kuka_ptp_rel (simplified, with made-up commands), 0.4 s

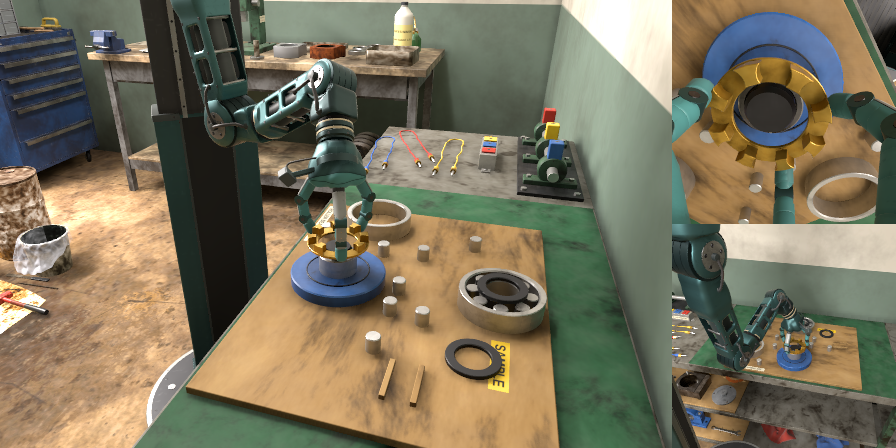R joints -35 6 114 -29 -90 -139, 408 165 101, 1 1 -100, -97 23 0, 94, tips 0 -71 154, 41 24 152, -41 24 153. Torso joints 782. Base. Camera 1130 -70 502, -85 27 -46, 31 95 -1

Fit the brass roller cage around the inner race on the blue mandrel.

PTP_REL {A1 -0.15, A2 -1.80, A3 -3.88, A4 -0.54, A5 5.47, A6 2.96}
GRIP(79.6)
